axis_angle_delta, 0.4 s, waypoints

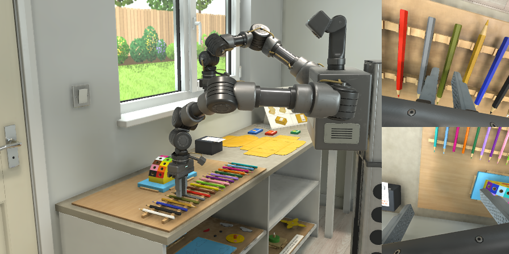R 572 -271 321, 0 0 -100, 0 100 0, 110. L 612 200 51, 0 0 -100, 38 93 0, 22. Base. Camera 284 1664 614, 19 -96 -20, -98 -19 -2

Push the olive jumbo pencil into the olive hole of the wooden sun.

right position: 0.0 0.0 0.0
left position: 0.0 0.0 -1.9
base: 0.0 0.0 0.0
